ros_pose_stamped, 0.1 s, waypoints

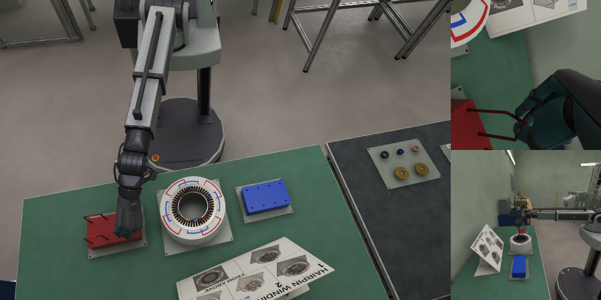R 821 -168 154, 20 -54 -82, 94 34 1, 4, tips 15 38 122, 24 58 122, 6 55 123, -9 31 79, -18 32 70. Base. Camera 1055 54 1081, -46 12 -88, 12 99 7
pose: {position: {x: 0.8213, y: -0.1678, z: 0.1539}, orientation: {x: 0.548, y: 0.780, z: -0.169, w: 0.249}}
gripper: {position: 0.0039}
thumb: {thumb_x: 0.0152, thumb_y: 0.0378, thumb_z: 0.1217}
index: {index_x: 0.0239, index_y: 0.0580, index_z: 0.1219}
middle: {middle_x: 0.0064, middle_y: 0.0554, middle_z: 0.1230}
ring: {ring_x: -0.0088, ring_y: 0.0315, ring_z: 0.0785}
little: {little_x: -0.0178, little_y: 0.0323, little_z: 0.0700}
base: {forward: 0.0000, left: 0.0000, turn_left: 0.000}

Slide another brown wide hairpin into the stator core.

pose: {position: {x: 0.8217, y: -0.1681, z: 0.1539}, orientation: {x: 0.548, y: 0.781, z: -0.166, w: 0.249}}
gripper: {position: 0.0000}
thumb: {thumb_x: 0.0152, thumb_y: 0.0418, thumb_z: 0.1217}
index: {index_x: 0.0239, index_y: 0.0550, index_z: 0.1209}
middle: {middle_x: 0.0064, middle_y: 0.0522, middle_z: 0.1230}
ring: {ring_x: -0.0091, ring_y: 0.0314, ring_z: 0.0768}
little: {little_x: -0.0173, little_y: 0.0320, little_z: 0.0701}
base: {forward: -0.0002, left: 0.0003, turn_left: 0.000}
